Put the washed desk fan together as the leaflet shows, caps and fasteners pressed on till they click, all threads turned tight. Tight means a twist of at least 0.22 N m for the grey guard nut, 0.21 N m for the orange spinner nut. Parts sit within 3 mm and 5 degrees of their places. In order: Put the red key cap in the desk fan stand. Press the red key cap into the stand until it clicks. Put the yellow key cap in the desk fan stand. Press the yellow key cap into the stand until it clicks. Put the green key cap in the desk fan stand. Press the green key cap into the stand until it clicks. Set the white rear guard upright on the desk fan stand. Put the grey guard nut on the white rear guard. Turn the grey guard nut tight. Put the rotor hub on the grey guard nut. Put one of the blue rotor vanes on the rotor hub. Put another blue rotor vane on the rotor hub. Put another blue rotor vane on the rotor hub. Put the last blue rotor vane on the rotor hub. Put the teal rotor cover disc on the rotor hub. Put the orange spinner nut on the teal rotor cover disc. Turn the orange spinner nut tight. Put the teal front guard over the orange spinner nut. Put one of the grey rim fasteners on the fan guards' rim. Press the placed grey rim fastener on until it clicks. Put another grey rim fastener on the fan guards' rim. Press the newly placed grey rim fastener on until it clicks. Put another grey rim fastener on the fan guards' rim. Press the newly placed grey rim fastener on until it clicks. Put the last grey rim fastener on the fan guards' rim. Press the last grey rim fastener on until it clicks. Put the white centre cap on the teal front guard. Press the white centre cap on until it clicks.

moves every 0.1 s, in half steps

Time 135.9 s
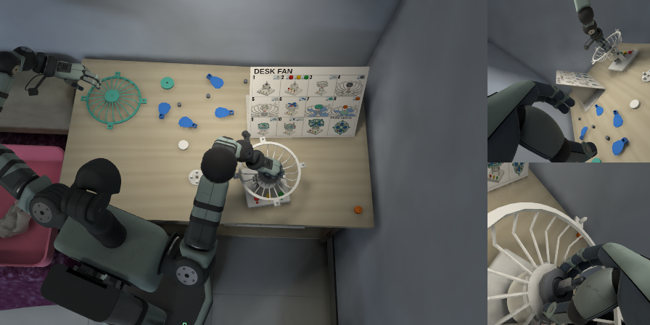C569 R545857384503600500600497493043t512510604i520565605m505566605r491535548e502755348 L396815436539592499408539501052t512493604i520428605m505428605r492466555e329790379

R500500496501402503500i500502501m500501500
R500502496501392503500t500497500i500504501m500503500
R499502497501392503500t500494500i500508500m500507500r500499502e568478436
R501500498502400501500t500496500r500499504e567488438
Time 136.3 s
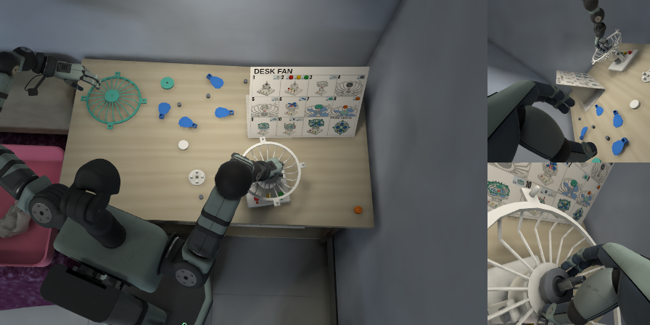C569 R544857384502600501578498563050t512507604i520570606m505569606r491535548e513748336 L396815436539592499408539501052t512493604i520428605m505428605r492466555e329790379

R501498498502406501500t501498500i500504500r500499505
R501500498501404503500r500500505
R501500498501400503500
R502500497502394501500r500500502
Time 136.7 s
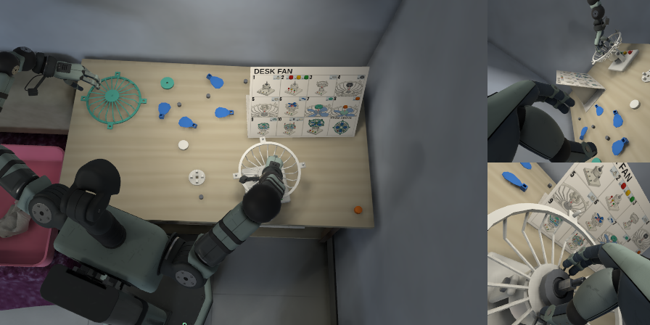C569 R544857384500600503519497598056t513505604i520574606m505573606r491534554e529751322 L396815436539592499408539501052t512493604i520428605m505428605r492466555e329790379

R501498498502392501500
R501498498501390503500
R501500498499390502500
R502500497500390500500
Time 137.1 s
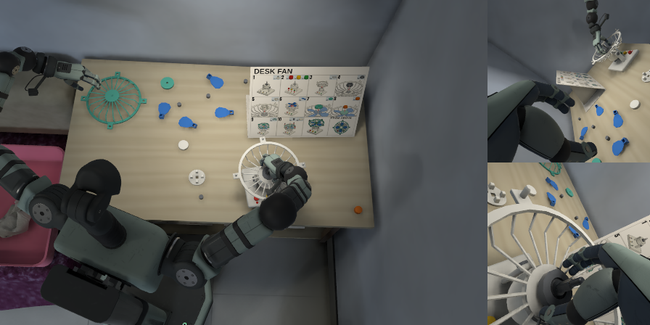C569 R545857384498600502443497582056t513505604i520574606m505573606r491534555e539760322 L396815436539592499408539501052t512493604i520428605m505428605r492466555e329790379

R501500498502390501500
R502500497501402503500
R500500496499418502500
R500502496500444500500
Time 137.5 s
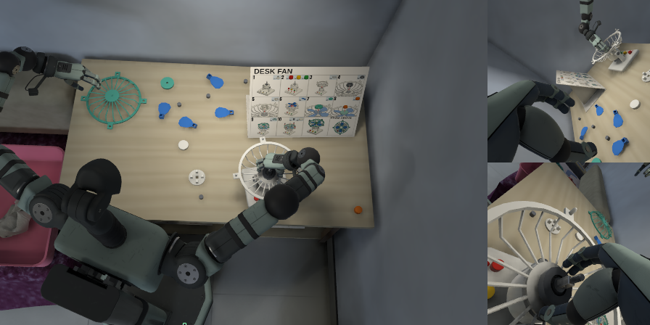C569 R545857384497600501403497524056t513505604i520574606m505573606r491534555e542772331 L396815436539592499408539501052t512493604i520428605m505428605r492466555e329790379

R499506497
R498506496t500504500i499498500m500496500
Rt500505500i499496500m500495500
R499500497500512500500t500505500m500495500
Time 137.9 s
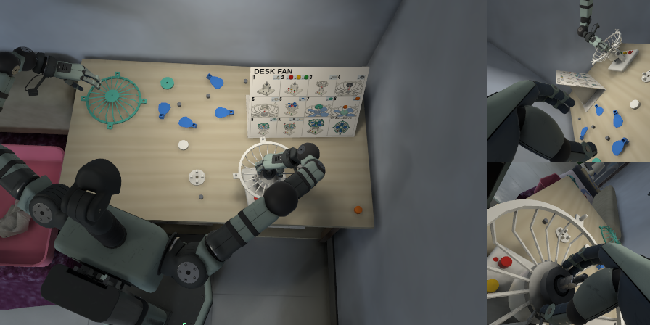C569 R545858384497600501401497514053t513507604i520573606m505571606r491534555e542774333 L396815436539592499408539501052t512493604i520428605m505428605r492466555e329790378

R501500498500526500500t500505500i500496500m500495500
R499498497500552500500t500504500i500496500m500495500
R498498496498584499500t500504500i500496500m500494500
R498498496498604499500t501499500i500495500m500494500
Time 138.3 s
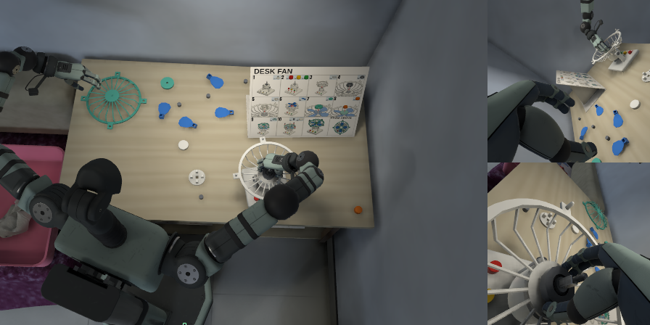C569 R545858384497600501413497549043t512511605i520567606m505565606r491534555e541767329 L396815436539592499408539501052t512493604i520428605m505428605r492466555e329790379

R498498496501610498500t501503500i500499500m500498499
R499500497501612498500t501509499i500498499m500496498r500500499
R502500497500612500500t501516498i500496499m499494498r500500497
R501500498498610499500m499493498
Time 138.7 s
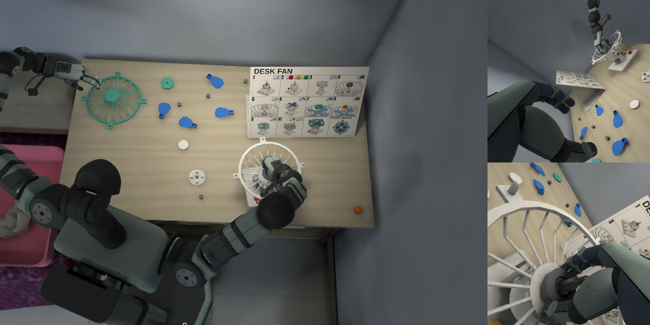C569 R545858384499600503476497597040t512512604i520565605m506565605r491534554e536756321 L396815436539592499408539501052t512493604i520428605m505428605r492466555e329790379

R501500498499610497500t502515498i499493499m499490498
R501500498499606497500r500500498e436470543
R502498497501600498500t501514498r500500498e430480556
R502498497501596498500i500493499r500500498
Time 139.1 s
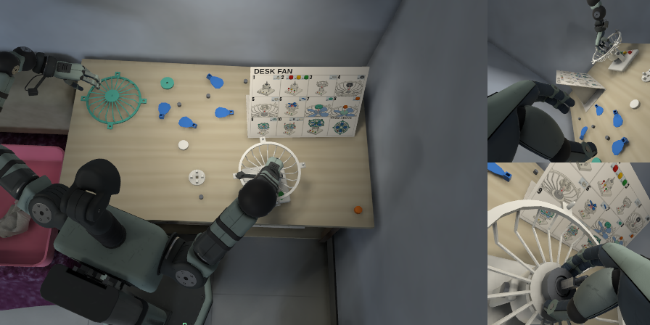C569 R545858384501600502550498586040t513513604i519565605m505565606r491534551e523749328 L395815436539592499408539501052t512493604i520428605m505428605r492466555e329790379

R502500497499596497500
R502498497499596497500r500501498
R502498497501602498500
R502498497501608498500
